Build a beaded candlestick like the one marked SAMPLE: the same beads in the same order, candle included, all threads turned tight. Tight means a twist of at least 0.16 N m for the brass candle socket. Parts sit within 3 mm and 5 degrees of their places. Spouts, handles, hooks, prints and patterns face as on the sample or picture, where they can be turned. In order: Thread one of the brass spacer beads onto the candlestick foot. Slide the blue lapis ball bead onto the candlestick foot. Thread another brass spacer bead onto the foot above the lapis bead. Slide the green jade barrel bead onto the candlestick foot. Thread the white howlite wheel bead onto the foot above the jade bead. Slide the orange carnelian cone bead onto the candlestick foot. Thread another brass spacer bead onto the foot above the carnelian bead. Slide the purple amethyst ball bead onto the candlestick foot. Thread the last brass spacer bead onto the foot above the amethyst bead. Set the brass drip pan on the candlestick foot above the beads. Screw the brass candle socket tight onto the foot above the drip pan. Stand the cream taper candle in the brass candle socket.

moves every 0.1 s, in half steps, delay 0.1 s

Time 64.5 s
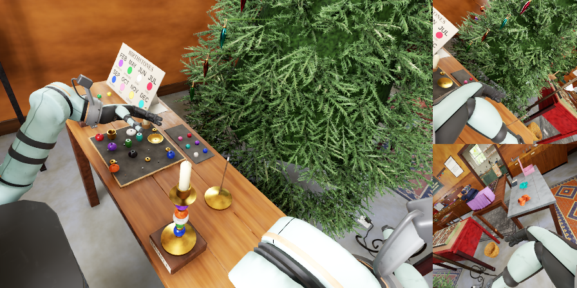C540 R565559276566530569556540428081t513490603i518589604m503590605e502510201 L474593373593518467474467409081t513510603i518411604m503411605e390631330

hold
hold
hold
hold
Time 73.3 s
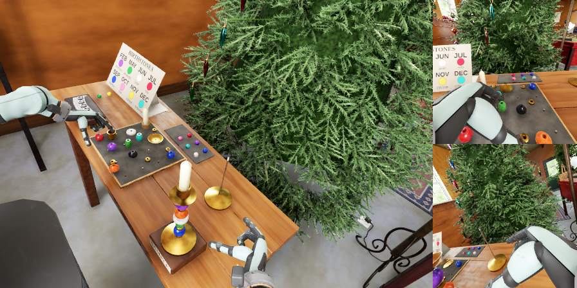C540 R526618320441538571577500564061t513489603i513589604m505536563e496615213 L427637408556575465447500415049t513503604i512420604m505463563e334611358

L564534508508518508500t500489488i501511489
L579540509507522509500t501489491i501510493e571526547
L584544512509522510500t501490496i501508498
L585544510509522510500t500494498i500505498m500500499
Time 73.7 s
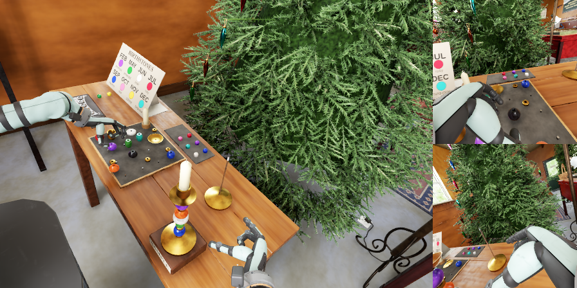C540 R526619320441538571577500564061t513489603i513589604m505536563e496615213 L442646410546580462436500423027t514488592i514435592m505463563e349616368

L578538507509522508500t500498499i500502500
L567532507508518508500t500498499i501504499
L548524505506514507500t501491498i502511497m500500498
L530514502505508504500t500499500i500500501m500500501
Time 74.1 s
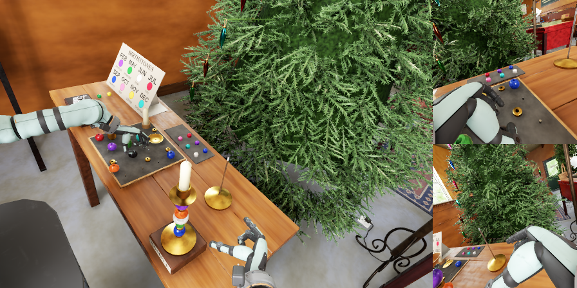C540 R527619321441538571577500564061t513489603i513589604m505536563e496615213 L458655412535585460425500434019t514483590i514440591m505463562e364618376

L513504501504504502500t500501501m500500501
L504498500
L498498499
hold
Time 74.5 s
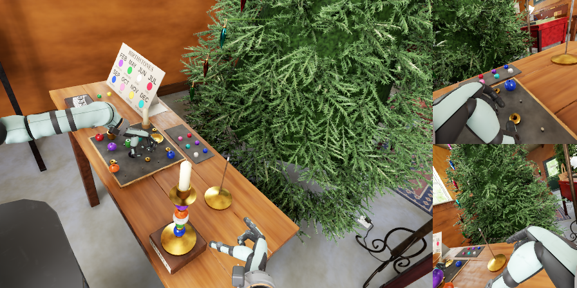C540 R526619320441538571577500564061t513489603i513589604m505536563e496615213 L461657412532586461423500437018t514482591i514439592m505463562e366618376

hold
hold
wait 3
L500504496
L503514493
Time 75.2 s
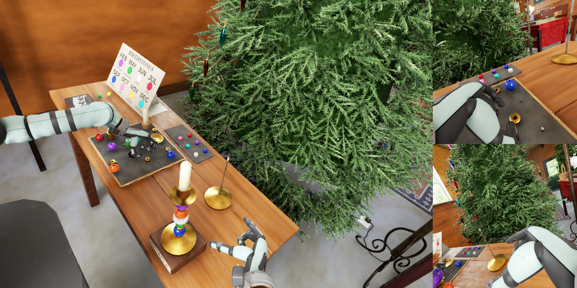C540 R526619320441538571577500564061t513489603i513589604m505536563e496615213 L461658412532586461423500437019t514482591i514439592m505463562e366618376

L507518490
L507518490t500497500i500503500
L504516491t500495500i500505500
L503512493i501505500
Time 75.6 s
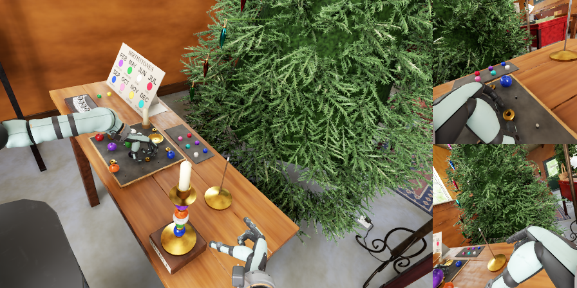C540 R527619320441538571577500564061t513489603i513589604m505536563e496615213 L462662410532586461423500436015t514480591i514442592m505463562e368619374

L502504494i501505500
Lt500498500i500505500
Lt500498500i500505500
Lt500498500i500505500
